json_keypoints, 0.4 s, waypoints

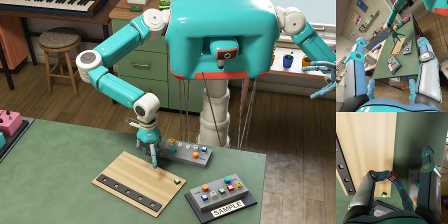R 444 -293 75, 0 0 -100, -25 97 0, 12, tips 0 -12 123, 81 0 120, 0 13 123, -77 0 121. L 369 284 322, 15 -97 -21, -99 -16 3, 126, tips 0 73 123, 73 0 123, 0 -73 123, -73 0 123. Base. Camera 1543 -213 1125, -79 -1 -62, 1 100 -2
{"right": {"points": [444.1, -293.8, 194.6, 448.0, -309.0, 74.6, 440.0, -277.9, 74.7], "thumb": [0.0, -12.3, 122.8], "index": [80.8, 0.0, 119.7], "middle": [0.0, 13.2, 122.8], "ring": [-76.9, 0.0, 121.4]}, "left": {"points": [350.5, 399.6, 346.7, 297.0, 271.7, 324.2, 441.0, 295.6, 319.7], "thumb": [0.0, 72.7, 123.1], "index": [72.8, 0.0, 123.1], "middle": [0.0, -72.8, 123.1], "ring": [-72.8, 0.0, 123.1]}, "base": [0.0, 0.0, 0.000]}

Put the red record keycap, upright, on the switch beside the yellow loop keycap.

{"right": {"points": [389.0, -215.3, 194.3, 387.1, -225.0, 74.3, 390.9, -205.4, 74.3], "thumb": [0.0, -3.1, 117.4], "index": [75.6, 0.0, 121.5], "middle": [0.0, -1.0, 115.5], "ring": [-76.3, 0.0, 121.8]}, "left": {"points": [350.7, 399.8, 346.5, 297.2, 271.9, 324.0, 441.3, 295.9, 319.6]}}
